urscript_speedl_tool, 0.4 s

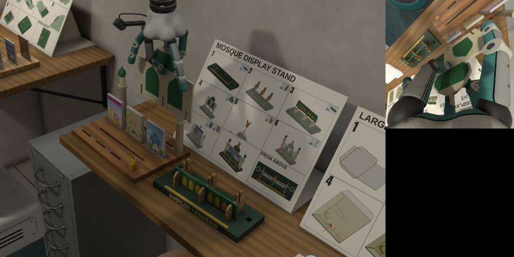R -44 534 1085, 4 100 4, 72 -6 70, 2, tips 0 -7 146, 89 -29 145, 6 8 147, -6 8 148, -100 -32 140. Base. Camera 811, 2 54 84, 100 -4 0

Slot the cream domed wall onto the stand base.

speedl(in_tool([-0.212, -0.030, 0.074, 0.00, 0.01, -0.03]), a=5)
rq_move(252)
set_thumb([0.000, 0.000, 0.000])
set_index([0.000, 0.000, 0.000])
set_middle([0.000, 0.000, 0.000])
set_ring([0.000, 0.000, 0.000])
set_little([0.000, 0.000, 0.000])
set_base([0.000, 0.000, 0.000])
